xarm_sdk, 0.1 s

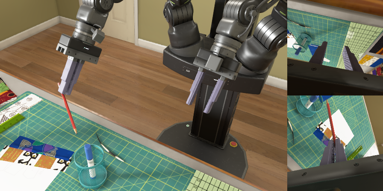R 726 -226 228, 60 -7 -80, 77 -23 60, 5. L 565 112 208, 53 -9 -84, 8 99 -6, 42. Camera 1122 276 683, -67 -41 -62, -53 85 0
right.set_servo_cartesian([725.7, -225.9, 228.3, 143.3, -5.0, 76.9])
right.set_gripper_position(40)
left.set_servo_cartesian([564.9, 111.7, 208.1, -175.7, 32.6, 177.8])
left.set_gripper_position(324)

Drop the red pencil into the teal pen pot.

right.set_servo_cartesian([751.9, -195.9, 246.1, 142.0, 6.5, 90.9])
right.set_gripper_position(0)
left.set_servo_cartesian([565.0, 111.8, 208.0, -175.7, 32.6, 177.8])
